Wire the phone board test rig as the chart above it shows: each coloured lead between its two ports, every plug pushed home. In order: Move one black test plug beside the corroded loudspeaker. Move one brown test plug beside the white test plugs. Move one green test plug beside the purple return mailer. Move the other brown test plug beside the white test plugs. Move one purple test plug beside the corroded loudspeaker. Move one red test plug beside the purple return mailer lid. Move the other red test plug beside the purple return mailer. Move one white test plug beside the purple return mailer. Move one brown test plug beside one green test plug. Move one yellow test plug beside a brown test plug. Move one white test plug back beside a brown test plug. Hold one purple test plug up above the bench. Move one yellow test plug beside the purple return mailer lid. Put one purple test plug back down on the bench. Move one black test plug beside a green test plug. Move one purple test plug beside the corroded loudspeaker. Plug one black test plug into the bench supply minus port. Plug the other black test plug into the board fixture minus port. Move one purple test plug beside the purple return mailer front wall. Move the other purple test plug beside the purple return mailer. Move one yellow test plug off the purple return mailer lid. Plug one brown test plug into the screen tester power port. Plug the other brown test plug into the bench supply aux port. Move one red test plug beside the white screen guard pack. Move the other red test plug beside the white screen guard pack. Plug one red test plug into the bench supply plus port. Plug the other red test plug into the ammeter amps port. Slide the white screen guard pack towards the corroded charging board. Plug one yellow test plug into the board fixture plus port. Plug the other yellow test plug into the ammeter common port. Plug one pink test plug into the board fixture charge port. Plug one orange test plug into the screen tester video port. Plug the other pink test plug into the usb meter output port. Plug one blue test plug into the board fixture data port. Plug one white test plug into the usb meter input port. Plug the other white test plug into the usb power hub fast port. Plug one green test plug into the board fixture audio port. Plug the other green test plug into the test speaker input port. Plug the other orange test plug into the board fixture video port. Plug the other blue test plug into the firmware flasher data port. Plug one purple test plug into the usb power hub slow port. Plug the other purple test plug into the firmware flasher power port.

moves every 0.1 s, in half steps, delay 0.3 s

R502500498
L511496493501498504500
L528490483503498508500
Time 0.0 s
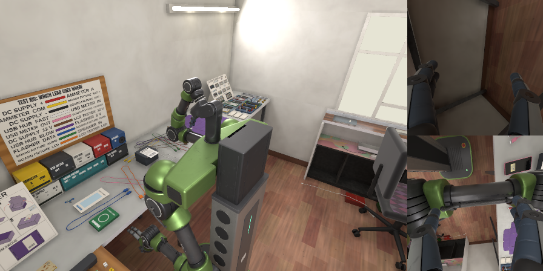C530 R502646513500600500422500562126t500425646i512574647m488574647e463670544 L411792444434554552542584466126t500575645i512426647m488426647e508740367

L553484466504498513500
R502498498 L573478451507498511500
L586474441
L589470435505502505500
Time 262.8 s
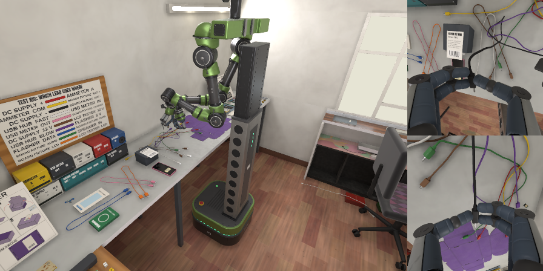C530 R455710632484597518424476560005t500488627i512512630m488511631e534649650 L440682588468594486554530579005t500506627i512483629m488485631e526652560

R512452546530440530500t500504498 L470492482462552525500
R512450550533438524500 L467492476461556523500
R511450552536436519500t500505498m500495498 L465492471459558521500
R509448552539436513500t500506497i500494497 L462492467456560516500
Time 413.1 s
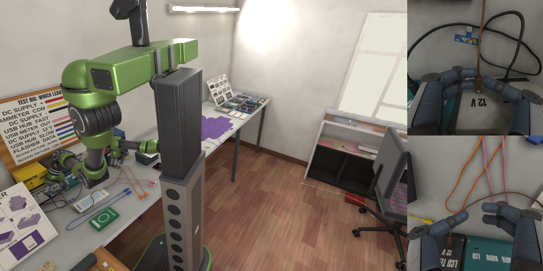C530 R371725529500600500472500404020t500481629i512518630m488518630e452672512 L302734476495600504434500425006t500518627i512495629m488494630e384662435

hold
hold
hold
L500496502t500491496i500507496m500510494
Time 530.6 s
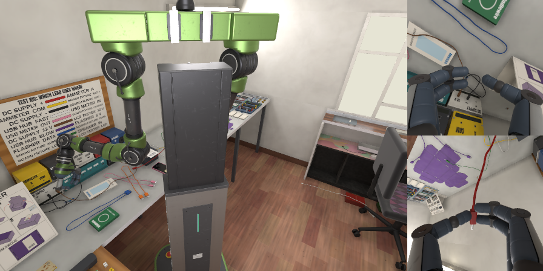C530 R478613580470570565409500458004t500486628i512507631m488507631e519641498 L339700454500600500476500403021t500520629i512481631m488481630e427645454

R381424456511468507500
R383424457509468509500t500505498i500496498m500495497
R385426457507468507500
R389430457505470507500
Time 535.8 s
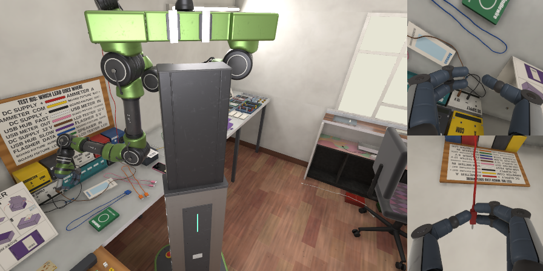C530 R372540537433571524466500406004t500485628i512508631m488507631e448574497 L339700454500600500476500403021t500520629i512481631m488481630e428645454

hold
hold
hold
hold
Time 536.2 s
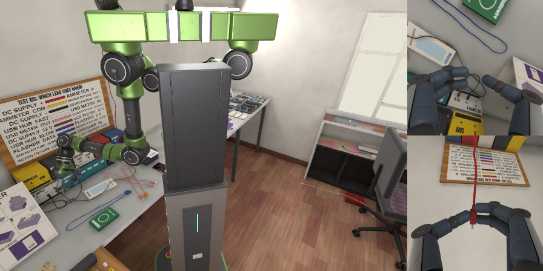C530 R372540537433571524466500406004t500485628i512508631m488507631e448574497 L339700454500600500476500403021t500520629i512481631m488481630e428645454

hold
hold
hold
hold
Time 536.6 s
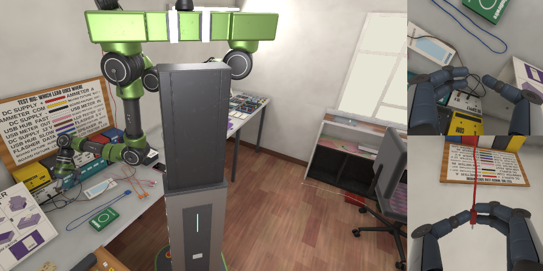C530 R372540537433571524466500406004t500485628i512508631m488507631e448574497 L339700454500600500476500403021t500520629i512481631m488481630e428645454

hold
hold
hold
hold
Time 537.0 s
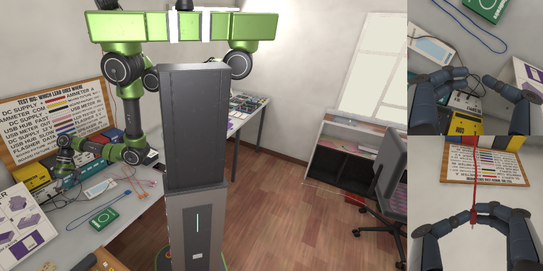C530 R372540537433571524466500406004t500485628i512508631m488507631e448574497 L339700454500600500476500403021t500520629i512481631m488481630e428645454

R490498485500498500500
R474500468500494500500
R452502449500492500500
R438504436500490500500
R429504426502488500500
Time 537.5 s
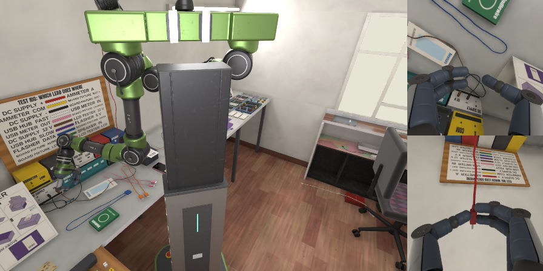C530 R372540536433571524466500406004t500485628i512508631m488507631e448574497 L339700454500600500476500403021t500520629i512481631m488481630e428645454

R427504424500488500500
R427504424500488500500
R429504428500488502500
R430506431500488502500t500506497i500495497m500494496
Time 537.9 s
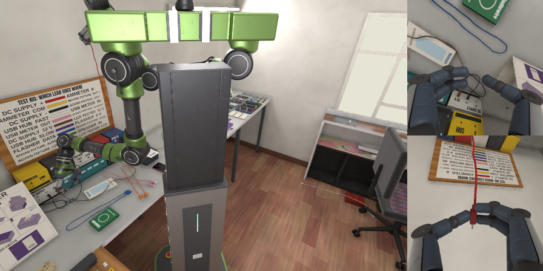C530 R362541528432571520471500404004t500485628i512508631m488507631e446571492 L339700454500600500476500403021t500520629i512481631m488481630e428645454

R434508433500488500500t500507497i500494497m500493496
R443512440500490500500
R461510455500492500500
Rt500505497i500495497m500494496
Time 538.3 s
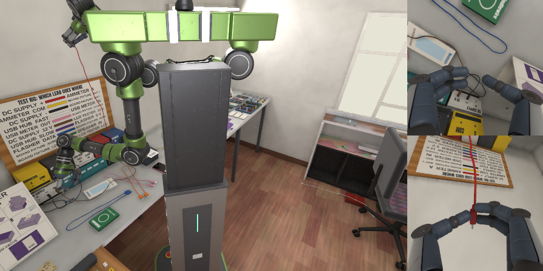C530 R351542517432571517477500403004t500486628i512508631m488507631e445565485 L339700454500600500476500403021t500520629i512481631m488481630e428645454

Rt500504498m500495497
hold
hold
Ri500496498
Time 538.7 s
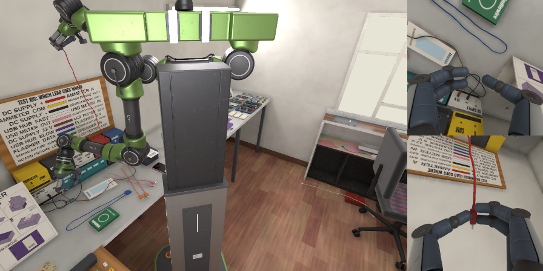C530 R342544508431571513482500402004t500486628i512507631m488507631e444560481 L339700454500600500476500403021t500520629i512481631m488481630e428645454

hold
hold
hold
hold
